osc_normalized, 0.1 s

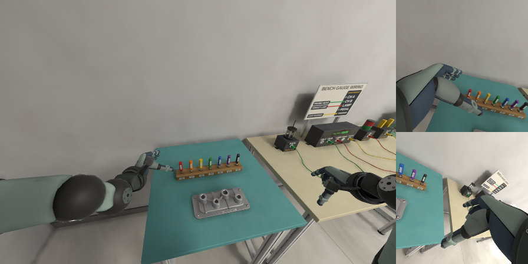R 331 -433 281, 23 6 -97, 80 -58 15, 61, tips 13 -11 103, 13 89 104, 5 37 63, -9 34 55. L 503 39 313, 46 -74 -49, -86 -50 -5, 81, tips 13 10 103, 18 -89 104, 3 -89 105, -11 -90 102. Base. Camera 141 -17 643, 84 -16 -52, -18 -98 0

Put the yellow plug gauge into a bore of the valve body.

[0.044, 0.035, -0.089, -0.027, 0.075, 0.124, -0.51, 0.000, 0.000, 0.000, 0.000, 0.000, 0.000, 0.000, 0.000, 0.000, 0.000, 0.000, 0.000, 0.000, 0.000, 0.000, 0.000, 0.000, 0.000, -1.00, 0.000, 0.000, 0.000, 0.000, 0.000, 0.000, 0.000, 0.000, 0.000, 0.000, 0.000, 0.000, 0.000, 0.000, 0.000]
